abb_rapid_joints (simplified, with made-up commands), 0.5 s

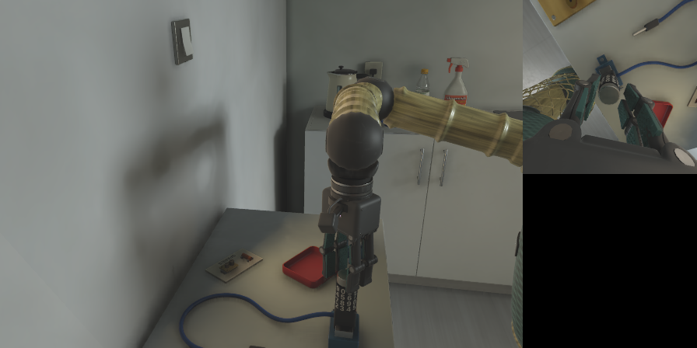R joints 102 -5 99 104 -77 -95 -137, 440 317 948, 0 0 -100, 93 -38 0, 43. Torso joints 471. Camera 221 913 1391, 50 -77 -39, -85 -53 -3
MoveAbsJ [101.6,-4.8,99.3,104.1,-76.6,-95.2,-137.3], v10, fine, tool0;
g_MoveTo 42.7;
Set_torso [470.9];

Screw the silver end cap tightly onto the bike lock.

MoveAbsJ [99.9,-5.0,100.6,104.2,-77.9,-96.8,-165.4], v20, fine, tool0;
g_MoveTo 2.7;
